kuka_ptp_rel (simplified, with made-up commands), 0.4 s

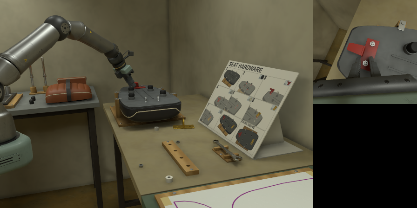R joints -14 55 1 60 -19 38 34, 807 153 121, 51 -7 -86, -13 -99 0, 21. Torso joints 508. Base. Camera -273 -1050 418, 70 67 -25, 68 -73 -4

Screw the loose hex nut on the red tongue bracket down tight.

PTP_REL {A1 17.60, A2 2.85, A3 25.07, A4 -0.44, A5 2.12, A6 0.36, A7 -45.84}
